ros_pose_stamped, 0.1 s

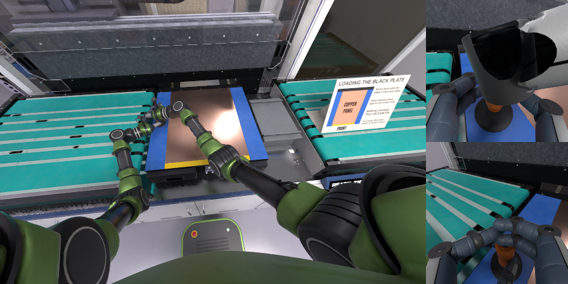R 755 277 270, 70 60 -38, 65 -76 0, 0, tips 0 -6 129, 12 4 130, -12 4 130. L 748 263 219, 91 -39 -17, -39 -92 0, 22, tips 0 20 145, 12 -19 146, -12 -19 146. Base. Camera 106 -6 842, 56 -6 -83, -11 -99 0
right_pose: {position: {x: 0.7549, y: 0.2769, z: 0.2705}, orientation: {x: -0.778, y: -0.287, z: -0.523, w: 0.195}}
right_gripper: {position: 0.0000}
right_thumb: {thumb_x: 0.0000, thumb_y: -0.0058, thumb_z: 0.1287}
right_index: {index_x: 0.0115, index_y: 0.0038, index_z: 0.1302}
right_middle: {middle_x: -0.0115, middle_y: 0.0036, middle_z: 0.1302}
left_pose: {position: {x: 0.7480, y: 0.2628, z: 0.2190}, orientation: {x: 0.750, y: -0.155, z: 0.630, w: 0.129}}
left_gripper: {position: 0.0220}
left_thumb: {thumb_x: 0.0000, thumb_y: 0.0200, thumb_z: 0.1448}
left_index: {index_x: 0.0115, index_y: -0.0195, index_z: 0.1460}
left_middle: {middle_x: -0.0115, middle_y: -0.0188, middle_z: 0.1459}
base: {forward: 0.0000, left: 0.0000, turn_left: 0.000}

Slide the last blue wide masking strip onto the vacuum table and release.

right_pose: {position: {x: 0.7549, y: 0.2770, z: 0.2610}, orientation: {x: -0.777, y: -0.288, z: -0.526, w: 0.193}}
right_thumb: {thumb_x: 0.0000, thumb_y: -0.0053, thumb_z: 0.1289}
right_index: {index_x: 0.0115, index_y: 0.0026, index_z: 0.1296}
right_middle: {middle_x: -0.0115, middle_y: 0.0026, middle_z: 0.1298}
left_pose: {position: {x: 0.7481, y: 0.2624, z: 0.2187}, orientation: {x: 0.750, y: -0.154, z: 0.631, w: 0.129}}
left_gripper: {position: 0.0073}
left_thumb: {thumb_x: 0.0000, thumb_y: -0.0081, thumb_z: 0.1318}
left_index: {index_x: 0.0115, index_y: 0.0048, index_z: 0.1358}
left_middle: {middle_x: -0.0115, middle_y: 0.0061, middle_z: 0.1349}
base: {forward: 0.0000, left: 0.0001, turn_left: 0.000}
